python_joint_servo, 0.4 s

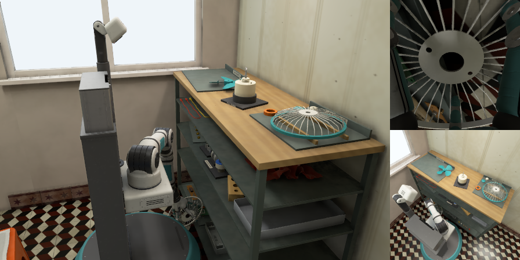R joints -66 92 78 -99 23 50, 352 426 45, 43 4 -90, -37 92 -14, 158, tips 0 -101 140, 87 -28 145, 50 65 147, -48 68 148, -89 -27 146. Torso joints 252. Base. Camera -50 -1188 1359, 25 88 -40, 96 -27 0
arm.servo_j([-1.156, 1.614, 1.366, -1.735, 0.394, 0.878])
arm.gripper.move(0.158)
arm.move_thumb(0.000, -0.101, 0.140)
arm.move_index(0.087, -0.028, 0.145)
arm.move_middle(0.050, 0.065, 0.147)
arm.move_ring(-0.048, 0.068, 0.148)
arm.move_little(-0.089, -0.027, 0.146)
torso.move(0.252)
base.move(0.000, 0.000, 0.000)

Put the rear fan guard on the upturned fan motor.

arm.servo_j([-1.156, 1.625, 1.350, -1.687, 0.402, 0.834])
arm.gripper.move(0.139)
arm.move_thumb(0.000, -0.081, 0.149)
arm.move_index(0.087, -0.031, 0.145)
arm.move_middle(0.044, 0.062, 0.148)
arm.move_ring(-0.047, 0.066, 0.147)
arm.move_little(-0.091, -0.032, 0.144)
